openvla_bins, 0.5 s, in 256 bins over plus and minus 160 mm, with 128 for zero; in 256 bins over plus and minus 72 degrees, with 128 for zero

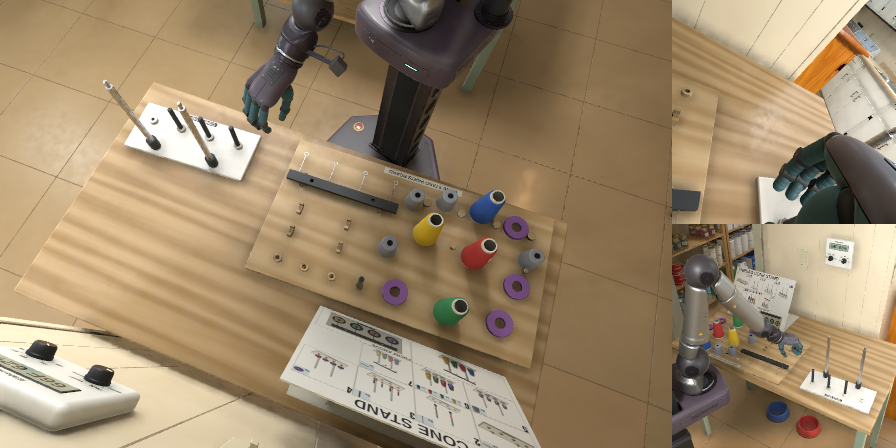R -134 -222 828, -11 39 91, -71 61 -34, 28, tips 15 25 124, 21 69 126, 4 68 125, -13 69 122, -27 71 110. Base. Camera 871, 2 -34 -94

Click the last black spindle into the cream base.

181 203 106 130 123 110 76 128 128 128 128 128 128 128 128 128 128 128 128 128 128 128 128 128 128
